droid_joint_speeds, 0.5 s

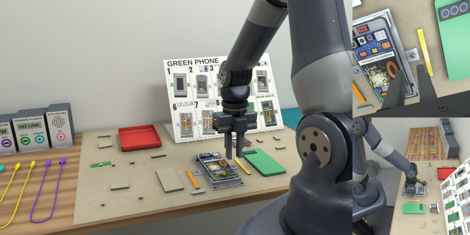R joints 21 29 113 1 42 6, 358 -114 51, -6 3 -100, -46 -89 0, 20. Torso joints 469. Base. Camera -87 488 427, 71 -62 -34, -67 -74 -3

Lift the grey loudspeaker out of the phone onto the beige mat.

[-0.19, -0.09, 0.27, -0.01, -0.29, 0.20, 0.77, 0.000, 0.000, 0.000, 0.000]
